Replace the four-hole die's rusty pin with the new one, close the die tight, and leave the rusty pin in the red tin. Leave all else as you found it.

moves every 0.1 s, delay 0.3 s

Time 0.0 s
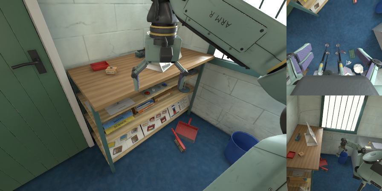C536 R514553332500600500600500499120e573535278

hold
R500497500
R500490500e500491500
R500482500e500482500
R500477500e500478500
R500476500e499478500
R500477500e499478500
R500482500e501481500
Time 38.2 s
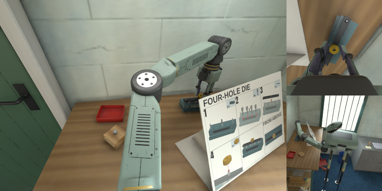C536 R578595381500600500459500591037e506554331

R500500500500555500500
R500500500500555500500
R500500500500555500500
R500500500500555500500
R500500500500553500500
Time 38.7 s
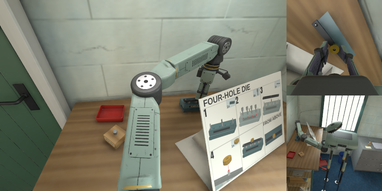C536 R578595381500600500558500581037e506556332

R500500500500546500500
R500500500500538500463
R500500500500523500500
hold
R500500500500487500500
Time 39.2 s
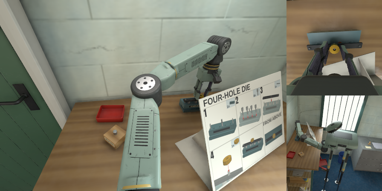C536 R578595381500600500600500501037e506558332

R500500500500467500500
R500500500500454501500
R500500500500448501500
R500500500500445500500
R500500500500445500500
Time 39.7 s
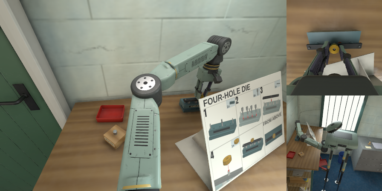C536 R578595381500600500598500518028e506558332

R500500500500445500500
R500500500500446500500
R500500500500445500500
R500500500500444500500
R500500500500445500500
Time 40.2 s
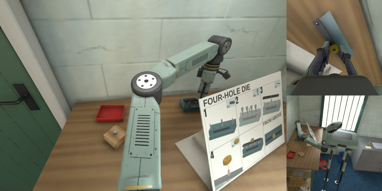C536 R578595381500600500535500594028e506556331

R500500500500444500500
R500500500500445500500
R500500500500445500500
R500500500500446500500
R500500500500444500500e500499500
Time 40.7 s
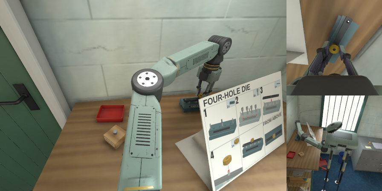C536 R578595381500600500436500577028e506553331

R500500500500445500500
R500500500500444500500
R500500500500444500500
R500500500500445500500
R500499500500445500500
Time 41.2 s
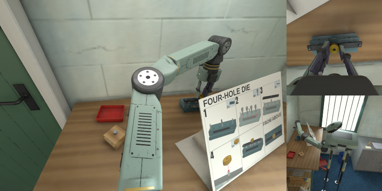C536 R578595381500600500401500485028e506551330

R500499500500444500500
R500498500500445500500
R500498500500445500500
R500498500500450500500
R500498500500459500500
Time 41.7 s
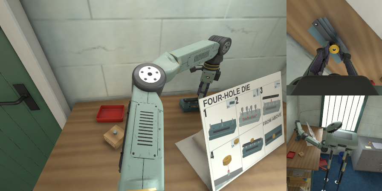C536 R578595381500600500462500407028e506548329

R500499500500475500500
hold
hold
hold
R500493500
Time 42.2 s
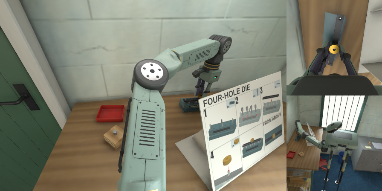C536 R578594381500600500532500405028e506545327

R499486499
R494483496500502500500
R487486492500503500500
R475494486500505500500
R465502480500508501500e455496495
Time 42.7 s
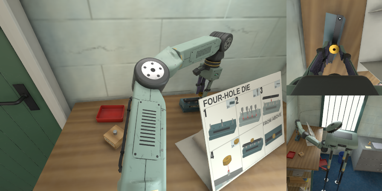C536 R578590381500600500531500405028e507543327

R460506477499509500500e449504496
R459508476498509500500e450505493
R460514477499510500500
R464522479499510501500
R473533484499510501500
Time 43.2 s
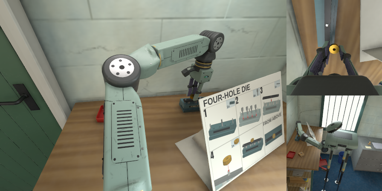C536 R562590371500600501519501402028e488540324

R483539490499509500500
R492537495499506500500
R497530498500504500500
R500521500
R500512500500501500500
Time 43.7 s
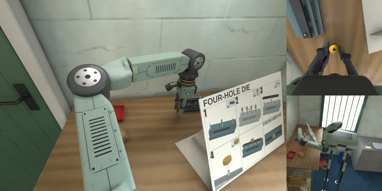C536 R547605363500600500502500400028e468545320

R500505500
hold
hold
R500500500500500500514
hold
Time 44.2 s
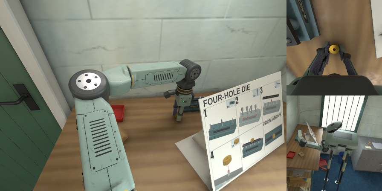C536 R547613362500600500499500400028e466549321

hold
hold
hold
hold
hold
hold
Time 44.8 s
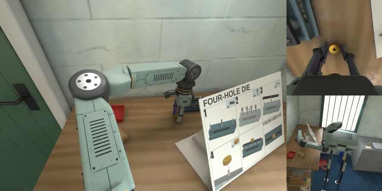C536 R547613362500600500499500400042e466549321

R500494500
R500486500
R500474500500498500500
R501465501500496500492
R506458504500495500500e511485498
R513455508500495500500
R525465514500495500500
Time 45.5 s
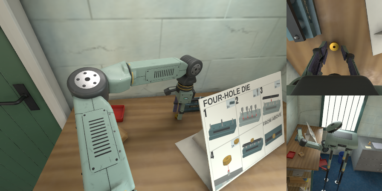C536 R547607362500600500500500400042e467546320

R535480520500496500500
R542492524500497501500
R544499526500497501500
R542503525
R538505522501498499500
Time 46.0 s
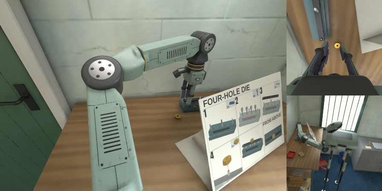C536 R557588368500600500509500400034e480540322

R527507515
R514508508
R505506504501500500500
hold
hold
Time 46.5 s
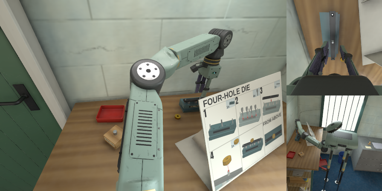C536 R577589380500600499513499401034e506545327

hold
hold
R500504500500500500496
R500508500
R500513500
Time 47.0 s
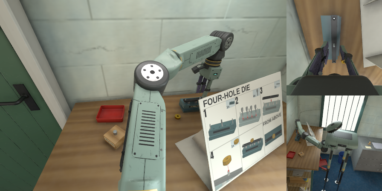C536 R578591381500600500513500401034e507546328

R500517500
R500515500
R500510500
R500505500
hold
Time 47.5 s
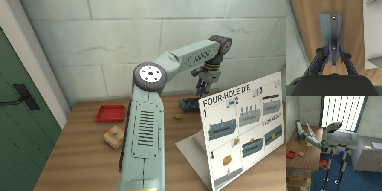C536 R578596381500600500513500401030e506548329

hold
R500500500500500500470
hold
hold
hold
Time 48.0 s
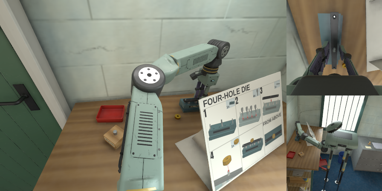C536 R578599381500600500513500401030e505549329

hold
hold
hold
hold
hold
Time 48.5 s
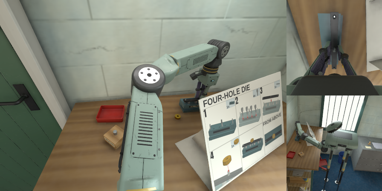C536 R578599381500600500513500401018e505549329

hold
R500495500
R500489500
R501483500
R499481499
R491482499
R480484499
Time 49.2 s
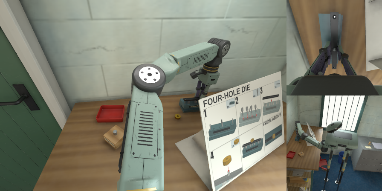C536 R578597381500600500513500401018e506548329

R465491497
R453497495
R448500495
R446501495e450499489
R446501495
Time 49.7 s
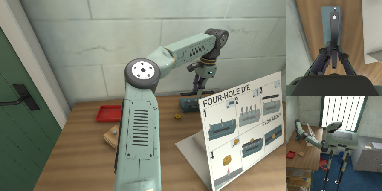C536 R569589380500600500513500401018e498543326

R446503495
R450507495
R460514496
R474529498
R486542499
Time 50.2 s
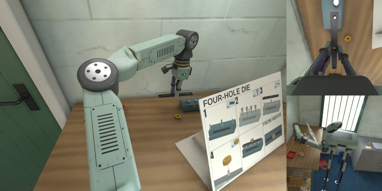C536 R540590377500600500513500401018e472542320

R494544499
R499536500
R500524500
R500514500
R500505499
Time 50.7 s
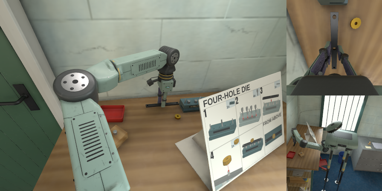C536 R528606376500600499513500401018e460548317

hold
R500499500
hold
R500500500500500500514
hold
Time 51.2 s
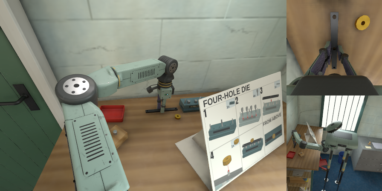C536 R528614376500600500513500401018e459551318

hold
hold
hold
hold
R500494500
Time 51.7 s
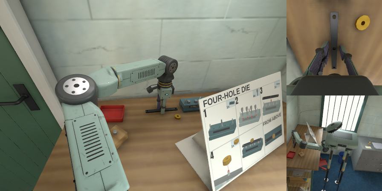C536 R528614376500600500513500401032e459551318

R500486500
R500473500
R501462500e505487497
R504456500
R509456501
R521468502
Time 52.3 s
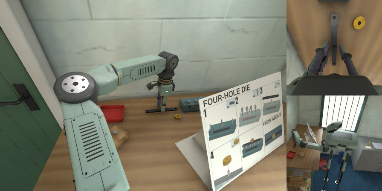C536 R528608376500600500513500401032e460548317

R532483503
R543494505
R549500505
R553501505
R553501505
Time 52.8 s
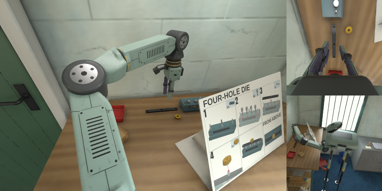C536 R536589377500600500513500401032e469541318

R551502505
R552502505
R548502505
R542503504
R528506503
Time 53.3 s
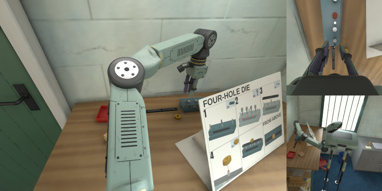C536 R564589380499600499513499401032e494543326

R516507502
R506505502
hold
hold
hold
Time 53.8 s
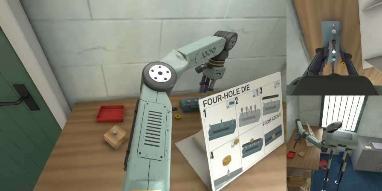C536 R583591381499600499513499401032e513547327

hold
R500506500500500500496
R500512500
R500519500
R500522500
R500519499
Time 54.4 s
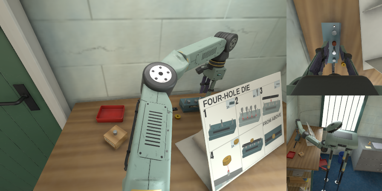C536 R583592382500600500513500401031e513547328

R500514500
R500507500
hold
hold
R500500500500500500472
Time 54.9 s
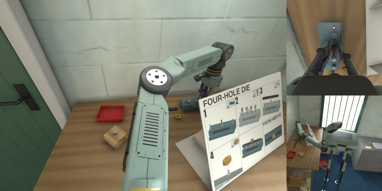C536 R583602382500600500513500401028e510551329

hold
hold
hold
hold
hold
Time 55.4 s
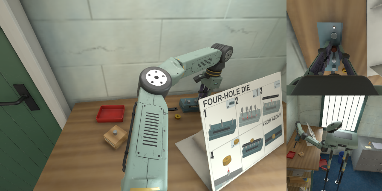C536 R583603382500600500513500401018e510551330

hold
hold
hold
hold
R500493500
